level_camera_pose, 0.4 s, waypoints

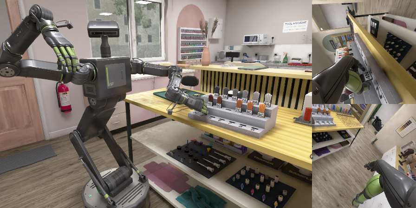R -346 70 768, 0 100 0, 81 0 -59, 96, tips 15 -12 123, 21 106 124, 4 106 125, -13 107 122, -28 104 102. L 267 367 1081, 62 54 57, -67 -2 75, 24, tips 15 -20 125, 15 -74 126, 6 -44 70, -10 -41 61, -22 -39 56. Base. Camera 421, -1 28 96, 100 2 0
R413517442500600500581500441096t500500500i500500500m500500500r500500500l500500500 L567592520562554557433498575024t500500500i500500500m500500500r500500500l500500500 B500500500

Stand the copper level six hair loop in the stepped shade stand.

L557583523556566551438492578023t500499500m500500503r500500503l500499503
